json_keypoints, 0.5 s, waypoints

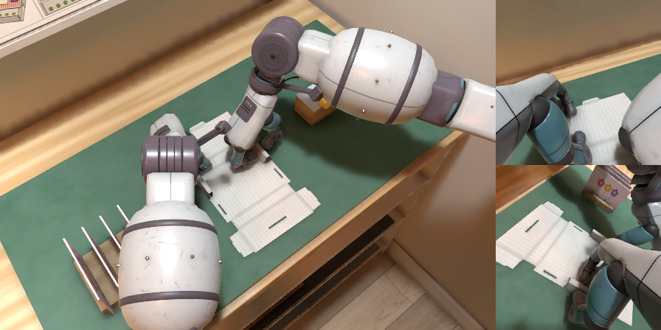R 708 -136 816, -1 -25 -97, 4 97 -25, 7, tips 24 39 132, 26 78 134, 9 54 84. L 803 -26 809, 3 -34 -94, -100 -2 -3, 20, tips 26 -30 131, 25 -87 134, 9 -54 91. Base. Camera 301 190 1579, 44 -31 -84, -61 -79 -2
{"right": {"points": [709.1, -105.9, 932.5, 707.2, -148.8, 819.7, 708.2, -122.7, 812.9], "thumb": [24.1, 38.8, 132.0], "index": [26.4, 78.4, 133.6], "middle": [8.9, 54.2, 84.2]}, "left": {"points": [799.0, 14.9, 921.4, 783.1, -26.3, 808.1, 823.3, -25.5, 809.3], "thumb": [25.7, -29.7, 131.2], "index": [25.2, -86.8, 134.4], "middle": [8.5, -54.1, 91.1]}, "base": [0.0, 0.0, 0.000]}

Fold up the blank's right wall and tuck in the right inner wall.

{"right": {"points": [710.3, -110.6, 930.4, 708.4, -152.7, 817.4, 709.3, -130.2, 811.4], "thumb": [24.1, 41.2, 132.0], "index": [26.4, 76.0, 133.6], "middle": [8.8, 54.2, 84.3]}, "left": {"points": [798.6, 14.9, 911.2, 781.9, -26.1, 797.7, 824.0, -25.2, 799.1], "thumb": [23.8, -28.4, 133.1], "index": [24.7, -87.3, 135.0], "middle": [8.6, -54.1, 91.2]}}
